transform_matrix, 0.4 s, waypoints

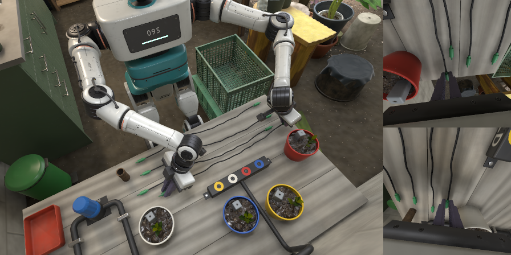R 592 -165 37, 5 -45 -89, 99 12 0, 11. L 522 404 36, -5 43 -90, -99 -12 0, 11. Camera 845 -121 804, -51 16 -84, 39 92 -6
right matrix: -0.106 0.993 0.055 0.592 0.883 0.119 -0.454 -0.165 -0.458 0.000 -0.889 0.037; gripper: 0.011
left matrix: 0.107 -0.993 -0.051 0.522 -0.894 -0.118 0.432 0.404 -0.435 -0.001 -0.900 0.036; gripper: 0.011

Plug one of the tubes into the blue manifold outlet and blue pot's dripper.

right matrix: 0.150 0.984 0.091 0.608 0.979 -0.135 -0.155 -0.143 -0.140 0.113 -0.984 0.184; gripper: 0.000
left matrix: 0.398 -0.914 0.075 0.531 -0.910 -0.384 0.155 0.380 -0.113 -0.130 -0.985 0.184; gripper: 0.000
